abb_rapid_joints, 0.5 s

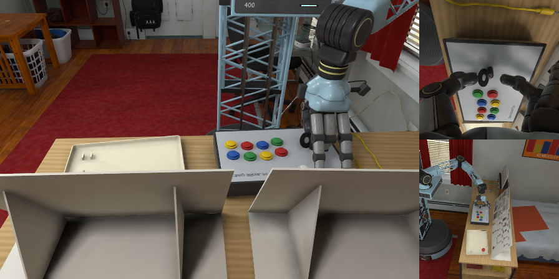R joints -59 85 -78 109 89 75 -55, 681 86 79, 0 -3 -100, 99 10 0, 43, tips 0 -34 158, 30 125 157, 0 32 160, -30 125 157. Torso joints 584. Camera 1319 -152 537, -81 -3 -59, -4 100 0
MoveAbsJ [-58.7,85.3,-77.5,108.6,88.6,75.5,-54.9], vmax, fine, tool0;
g_MoveTo 42.9;
Set_thumb [0.0,-33.9,157.8];
Set_index [30.3,124.5,156.8];
Set_middle [0.0,32.3,160.2];
Set_ring [-30.3,125.0,156.6];
Set_torso [584.0];

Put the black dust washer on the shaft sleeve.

MoveAbsJ [-57.9,84.3,-77.0,111.3,89.3,75.9,-58.5], vmax, fine, tool0;
g_MoveTo 47.7;
Set_thumb [0.0,-36.4,157.9];
Set_index [30.3,124.6,156.7];
Set_middle [0.0,34.7,160.0];
Set_ring [-30.3,125.2,157.0];
